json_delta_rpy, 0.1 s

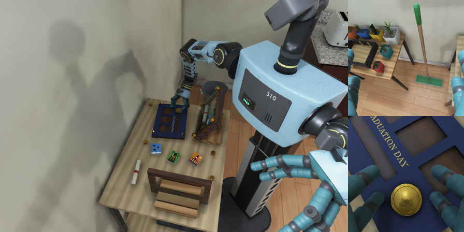R 119 -556 54, 59 26 -77, 39 -92 -2, 56, tips 19 -36 131, 19 36 131, -19 38 132, -19 -36 132. L 414 288 707, 77 -26 -58, -47 -85 -24, 112, tips 19 66 131, 19 -66 131, -19 -66 131, -19 66 131. Base. Camera 635 346 1089, -33 -60 -73, -87 49 -2

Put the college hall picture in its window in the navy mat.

{"right": {"position": {"x": 12.1, "y": 12.4, "z": 6.9}, "rotation": {"roll": 1.4, "pitch": 0.4, "yaw": -5.7}, "grip": 0.75}, "left": {"position": {"x": 0.0, "y": -0.3, "z": 0.1}}}
